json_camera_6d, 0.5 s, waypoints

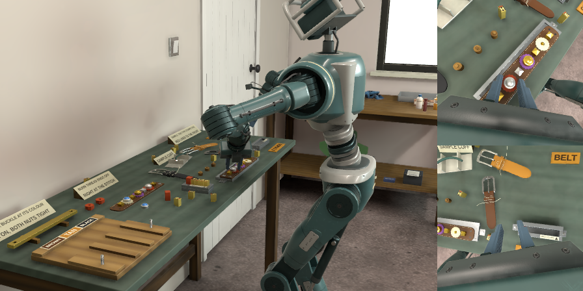R 144 -96 2254, -43 87 26, 8 -25 96, 30. L 54 75 1949, -7 63 77, 100 -1 9, 31. Base. Camera 632, 0 -96 -27
{"right": {"position": [0.144, -0.096, 2.254], "rotation": [-0.902, -0.430, -0.042, 0.075, -0.252, 0.965], "gripper": 0.030}, "left": {"position": [0.054, 0.075, 1.949], "rotation": [-0.070, -0.775, 0.628, 0.995, -0.014, 0.095], "gripper": 0.031}, "base": [0.000, 0.000, 0.000]}

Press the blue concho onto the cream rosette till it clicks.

{"right": {"position": [0.144, -0.096, 2.253], "rotation": [-0.902, -0.430, -0.042, 0.075, -0.252, 0.965], "gripper": 0.030}, "left": {"position": [0.006, 0.038, 1.903], "rotation": [-0.266, -0.748, 0.608, 0.948, -0.088, 0.306], "gripper": 0.035}, "base": [0.000, 0.000, 0.000]}
